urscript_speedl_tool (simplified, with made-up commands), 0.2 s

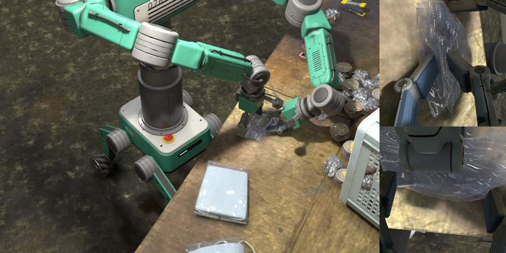R 148 1453 1310, 0 100 0, -55 0 -84, 92. L 196 1442 1288, -75 64 13, -58 -74 34, 13. Base. Camera 1464, -2 74 67, 100 3 0

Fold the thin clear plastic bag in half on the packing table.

right: speedl(in_tool([0.000, 0.000, 0.000, 0.00, 0.00, 0.00]), a=5)
right: rq_move(52)
left: speedl(in_tool([0.006, -0.008, -0.015, 0.00, 0.00, 0.00]), a=5)
left: rq_move(224)
set_base([0.000, 0.000, 0.00])
